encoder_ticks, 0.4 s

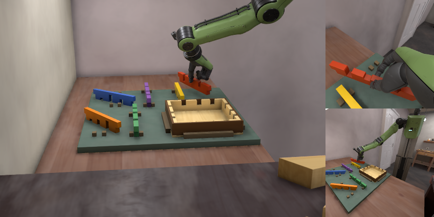R joints 22 37 42 -91 160, 342 -616 78, 11 -41 -91, -99 -11 -7, 0, tips 23 38 126, 23 62 124, 6 43 74, -10 41 66. Torso joints 864. Base. Camera 1032 866 483, -34 -89 -30, -93 36 -1
2294,2466,2530,1011,3874,0,23,38,126,23,62,124,6,43,74,-10,41,66,864,0,0,2048

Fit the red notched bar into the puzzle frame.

2250,2493,2675,888,3887,0,23,51,121,21,51,120,6,44,73,-10,41,66,864,0,0,2048
